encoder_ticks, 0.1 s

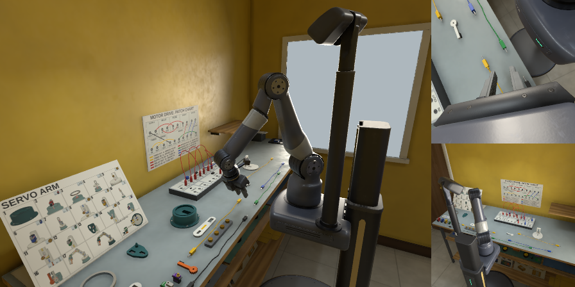R joints -41 31 109 -19 67 -23, 301 123 89, -12 -50 -86, -97 25 -1, 30. Torso joints 525. Base. Camera -106 1036 606, 49 -83 -27, -87 -50 -3
1578,2400,3289,1832,2812,1792,30,525,0,0,2048

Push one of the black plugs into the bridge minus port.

1436,2514,3200,1817,2922,1844,30,525,0,0,2048
